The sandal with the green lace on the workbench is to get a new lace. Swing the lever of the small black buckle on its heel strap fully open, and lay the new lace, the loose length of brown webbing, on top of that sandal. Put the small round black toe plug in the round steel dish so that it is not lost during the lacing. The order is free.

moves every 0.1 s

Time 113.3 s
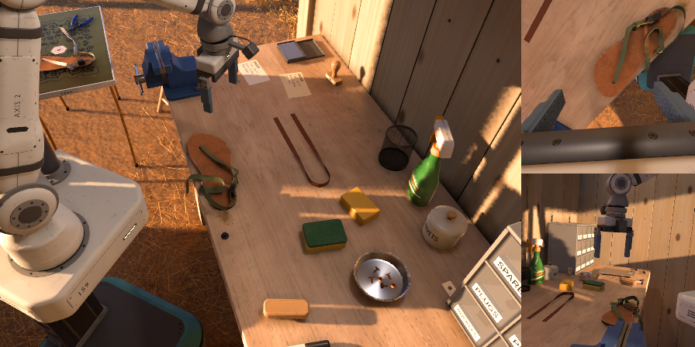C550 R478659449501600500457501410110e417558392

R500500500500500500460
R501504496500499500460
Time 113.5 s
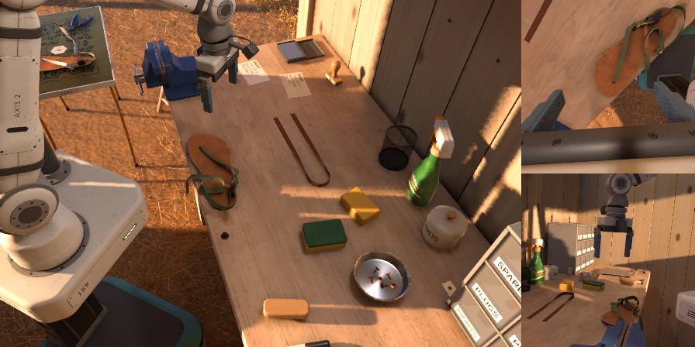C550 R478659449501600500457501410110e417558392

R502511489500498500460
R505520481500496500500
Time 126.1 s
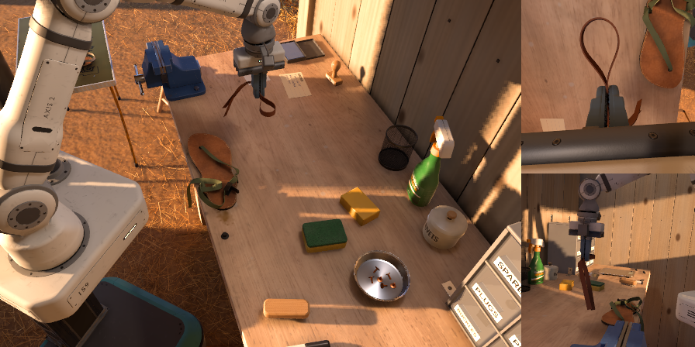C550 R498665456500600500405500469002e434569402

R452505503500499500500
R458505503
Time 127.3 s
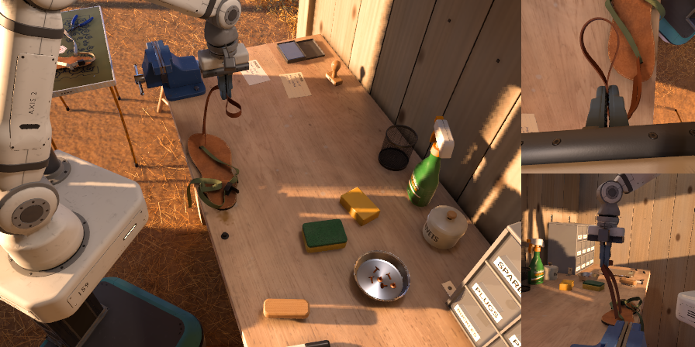C550 R480667458500600500405500468002e423563400

hold
hold
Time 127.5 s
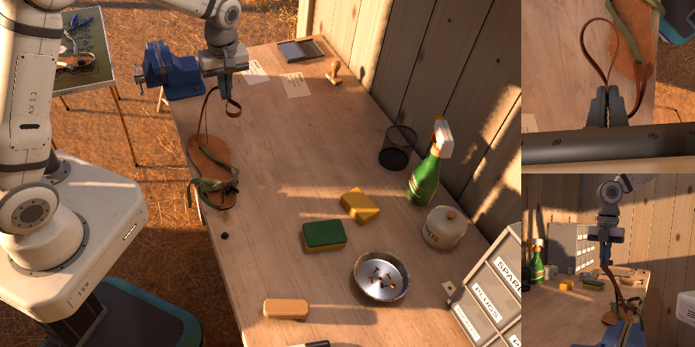C550 R480667458500600500405500468002e423563400

hold
hold
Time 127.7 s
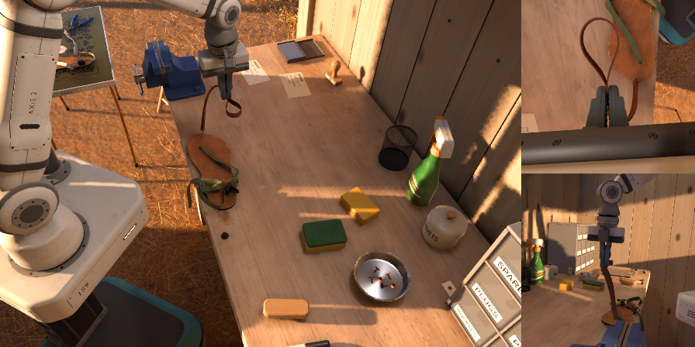C550 R480667458500600500405500468002e423563400

hold
hold
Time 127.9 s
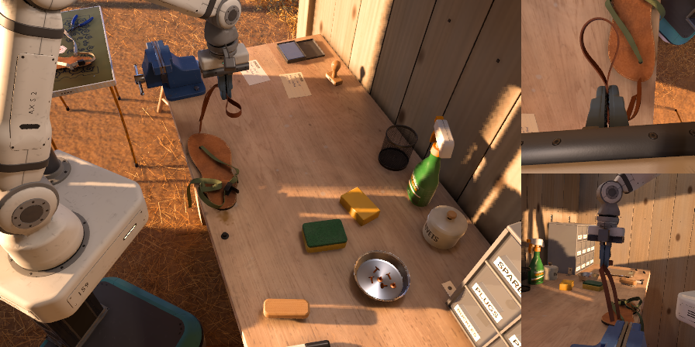C550 R480667458500600500405500468002e423563400

hold
hold
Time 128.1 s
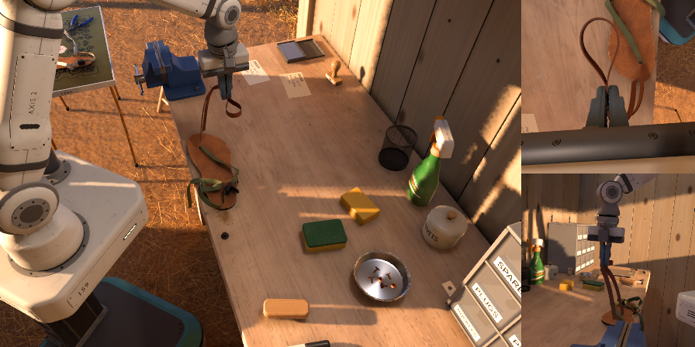C550 R480667458500600500405500468002e423563400

hold
hold
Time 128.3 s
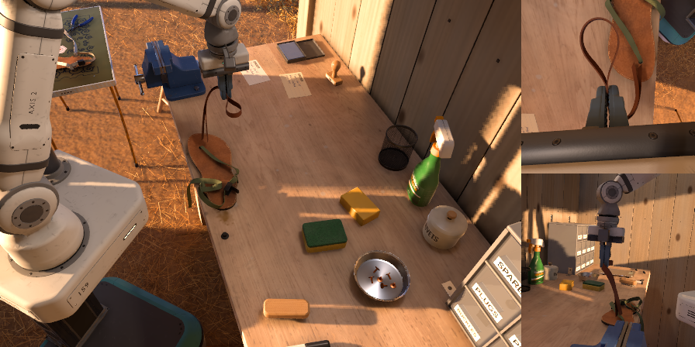C550 R480667458500600500405500468002e423563400

hold
hold
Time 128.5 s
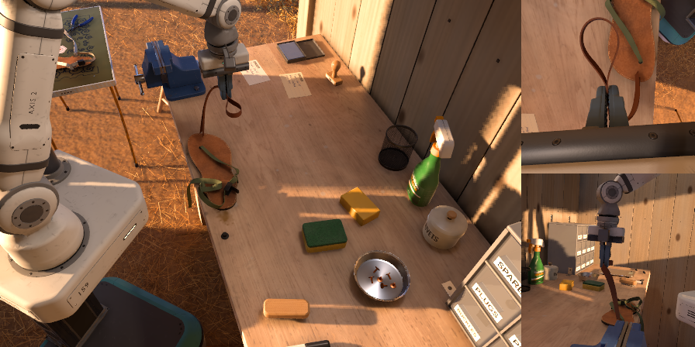C550 R480667458500600500405500468002e423563400

hold
hold
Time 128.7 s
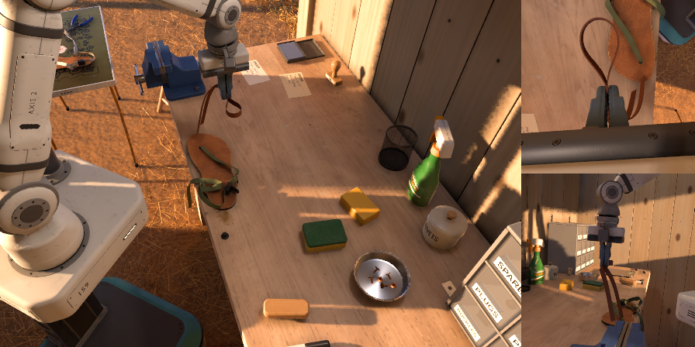C550 R480667458500600500405500468002e423563400

hold
hold
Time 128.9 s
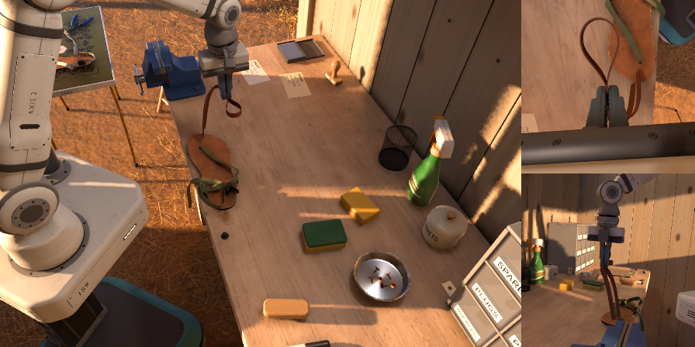C550 R480667458500600500405500468002e423563400

hold
hold
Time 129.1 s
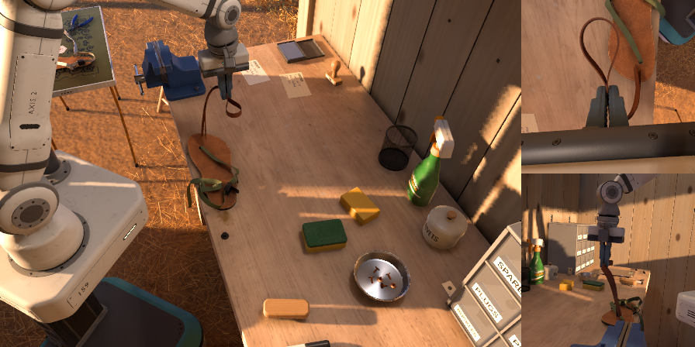C550 R480667458500600500405500468002e423563400

hold
hold
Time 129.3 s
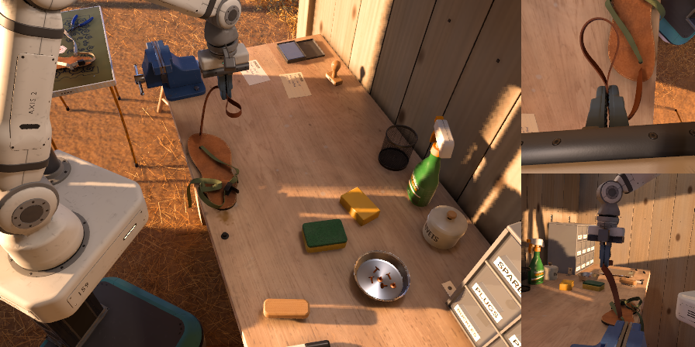C550 R480667458500600500405500468002e423563400

hold
hold
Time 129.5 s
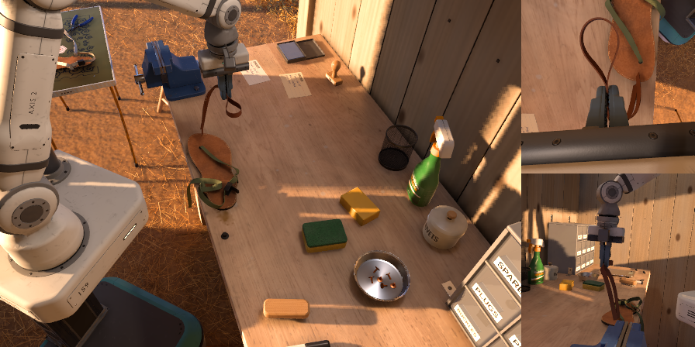C550 R480667458500600500405500468002e423563400

hold
hold
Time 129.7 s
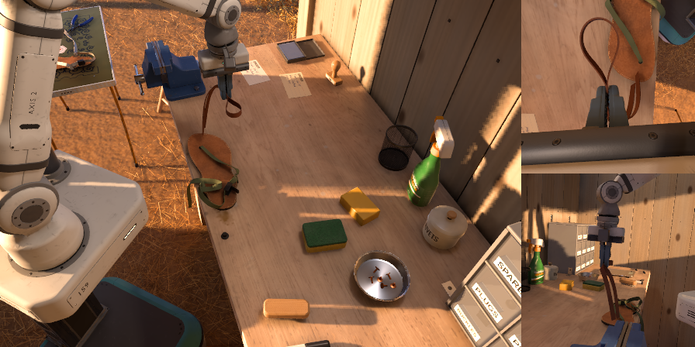C550 R480667458500600500405500468002e423563400

hold
hold
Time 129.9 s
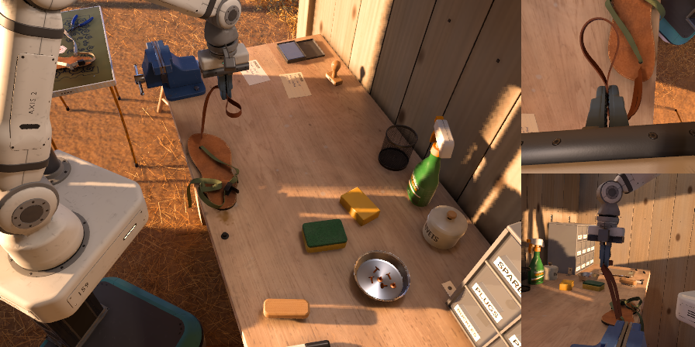C550 R480667458500600500405500468002e423563400

hold
hold
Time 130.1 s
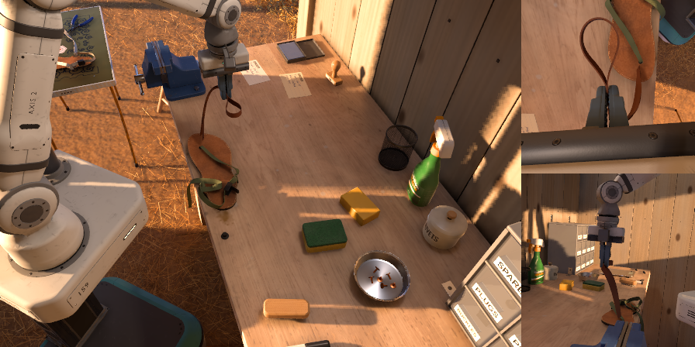C550 R480667458500600500405500468002e423563400

hold
hold
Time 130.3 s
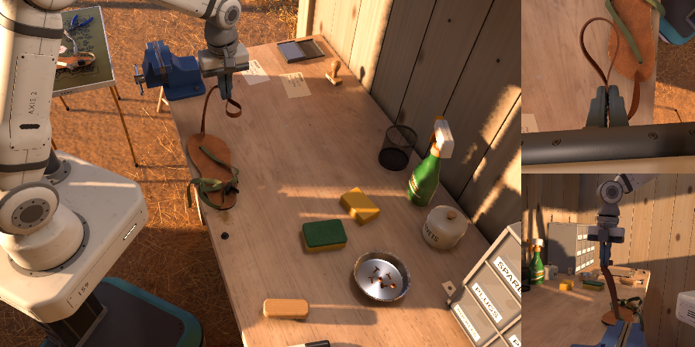C550 R480667458500600500405500468002e423563400

hold
hold
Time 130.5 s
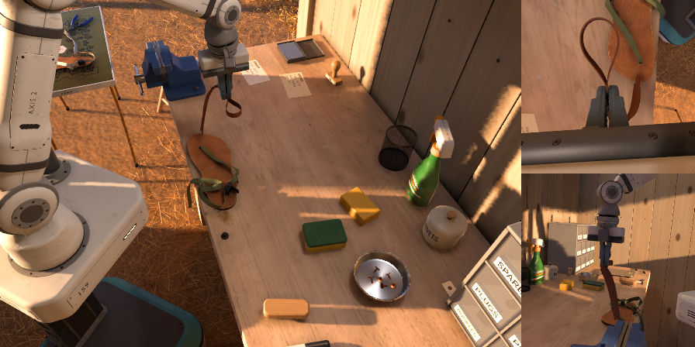C550 R480667458500600500405500468002e423563400

R501508498
R501516495
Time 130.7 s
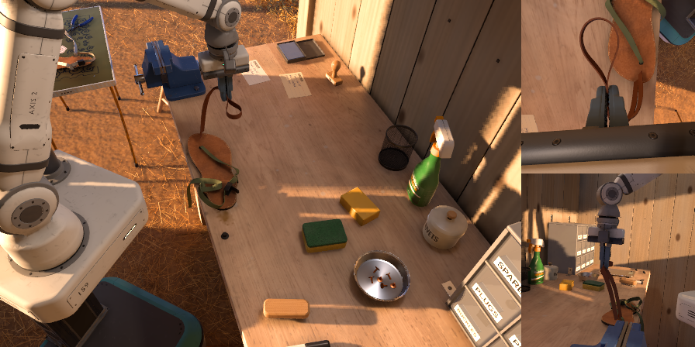C550 R480669457500600500405500468002e423563400

R502521488
R503521480
